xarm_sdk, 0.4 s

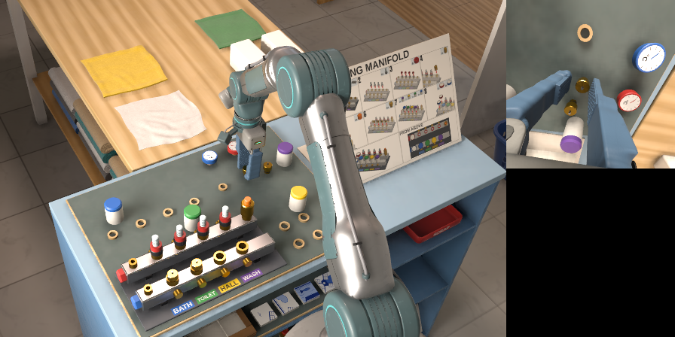R 636 -131 37, -1 0 -100, 99 -10 -1, 32. Base. Camera -330 502 1172, 59 -40 -70, -52 -85 5
arm.set_servo_cartesian([636.5, -131.3, 36.9, -179.7, 0.0, 84.2])
arm.set_gripper_position(307)
base.move(0.0, 0.0, 0.0)

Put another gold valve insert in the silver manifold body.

arm.set_servo_cartesian([636.5, -131.1, 36.7, -179.6, 0.0, 84.2])
arm.set_gripper_position(137)
base.move(0.2, 0.2, 0.0)
